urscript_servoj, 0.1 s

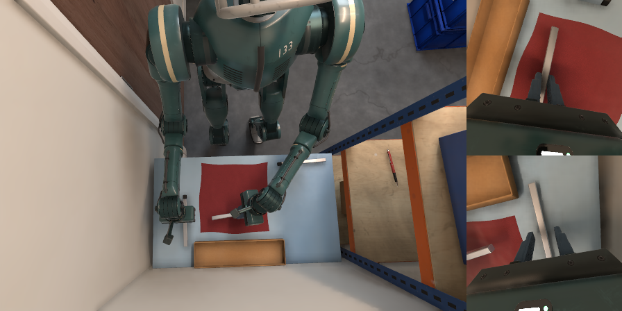R joints 21 8 3 95 7 -101 2, 508 -291 36, 25 -1 -97, -8 -100 0, 40. L joints 37 -3 -42 76 33 -79 -47, 509 -85 47, 19 -43 -88, -98 -4 -19, 13. Torso joints 430. Base. Camera 452 -107 1032, -16 3 -99, 12 99 1
servoj([0.3615, 0.1475, 0.0452, 1.6509, 0.1296, -1.7630, 0.0382]) # right
rq_move(163) # right
servoj([0.6480, -0.0544, -0.7248, 1.3185, 0.5822, -1.3874, -0.8231]) # left
rq_move(225) # left
set_torso([0.430])
set_base([0.000, 0.000, 0.0000])

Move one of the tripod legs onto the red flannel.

servoj([0.6868, -0.0789, -0.7562, 1.2067, 0.6443, -1.3435, -0.9879]) # left
rq_move(239) # left
